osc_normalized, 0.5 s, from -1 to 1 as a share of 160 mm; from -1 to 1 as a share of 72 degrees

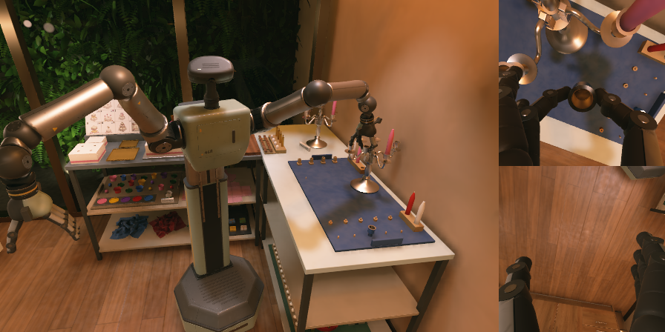R 439 -631 360, 0 0 -100, 0 100 0, 126, tips 0 -75 145, 23 74 147, 0 74 147, -23 74 147. L 327 678 311, -3 25 -97, 100 0 -3, 25, tips 0 23 145, 23 -78 145, 0 -20 146, -23 -77 145. Base. Camera 1221 -414 914, -78 40 -48, 45 89 1

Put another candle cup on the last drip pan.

[-0.001, 0.002, 0.001, 0.000, 0.000, 0.000, -1.00, 0.000, 0.000, 0.000, 0.000, 0.000, 0.000, 0.000, 0.000, 0.000, 0.000, 0.000, 0.000, -0.587, 0.406, 0.070, -0.001, -0.004, 0.025, 0.84, 0.000, 0.000, 0.000, 0.000, 0.000, 0.000, 0.000, 0.000, 0.000, 0.000, 0.000, 0.000, 0.000, 0.000, 0.000]
